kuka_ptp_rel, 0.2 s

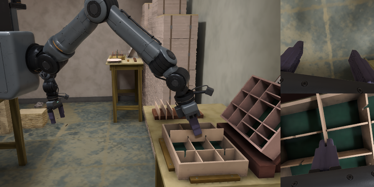R joints 21 133 -106 88 1 24 -29, -30 -858 928, 11 -35 -93, -95 -30 0, 3. L joints 84 15 -108 103 -63 -10 -94, 390 -5 747, 1 -14 -99, -100 -1 -1, 94. Torso joints 326. Base. Camera -871 -855 1291, 94 23 -26, 24 -97 -1

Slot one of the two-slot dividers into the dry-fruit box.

R: PTP_REL {A1 0.26, A2 -0.52, A3 -0.29, A4 -0.09, A5 0.09, A6 -0.45, A7 -0.04}
R: GRIP(0.0)
